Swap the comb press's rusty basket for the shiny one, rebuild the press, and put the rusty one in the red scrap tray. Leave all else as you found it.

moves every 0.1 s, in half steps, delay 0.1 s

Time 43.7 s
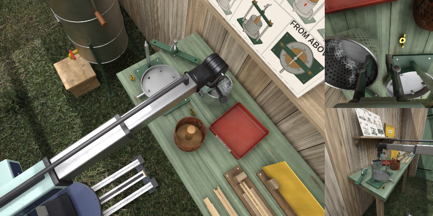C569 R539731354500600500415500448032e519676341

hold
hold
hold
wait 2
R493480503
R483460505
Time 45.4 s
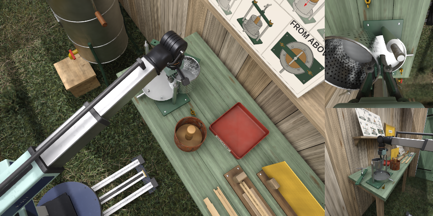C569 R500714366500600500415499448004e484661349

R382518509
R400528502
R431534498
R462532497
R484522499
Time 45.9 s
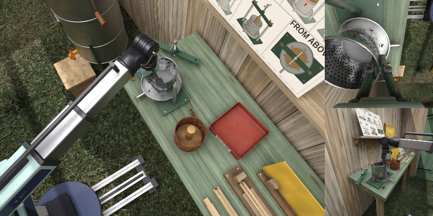C569 R478720367499600500415499448004e462665349

hold
hold
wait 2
R500504500
R502512500
R502518500501500496500
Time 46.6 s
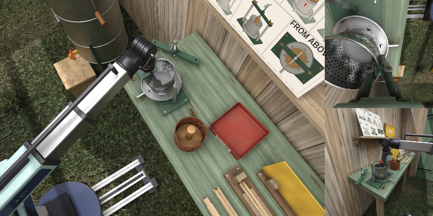C569 R477722367499600500415499448004e461668349

R502520500
R500518500
R498514500
R500508500
hold
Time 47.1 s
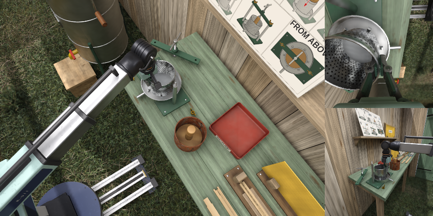C569 R477727367500600500415500448004e460672349

hold
R500500500
hold
hold
R500502500500500502526
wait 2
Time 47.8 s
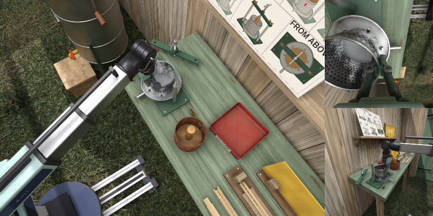C569 R477727367500600500415500448004e460673349

hold
hold
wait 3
R500478500
R500454498
R501424496500504500500
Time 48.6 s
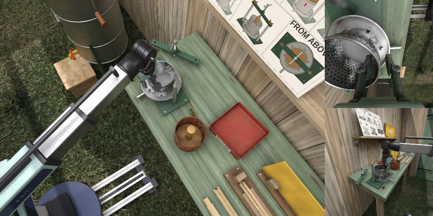C569 R477727367500600500415500448032e460672349

R502408488500510500526
R508410465500520500500
R518422436500526500500
R529444408500532500500
R540462393500534500500
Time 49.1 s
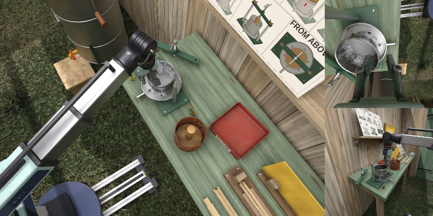C569 R479709362500600500410500456045e462657344

R555476388500536500500
R567486390500536500500
R576494396500536502500
R583498401498536500500
R588502406498536500500
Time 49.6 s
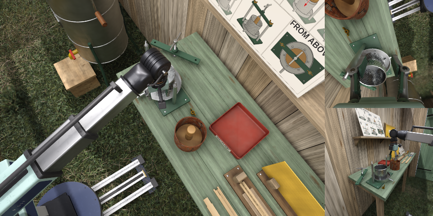C569 R490704339500600501402500481058e471653324

R592506409498536500500
R593510411500536500500
R593514413500536500500
R586518420500534500500
R573524432498530500500
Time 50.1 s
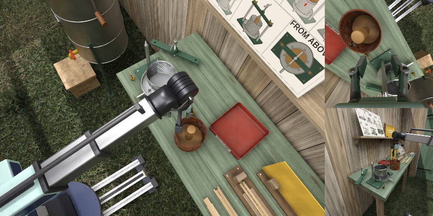C569 R510705319500600500400500508058e489654307

R551528452498522500500
R529528473498514498500
R512520488
hold
R500504498500500500500
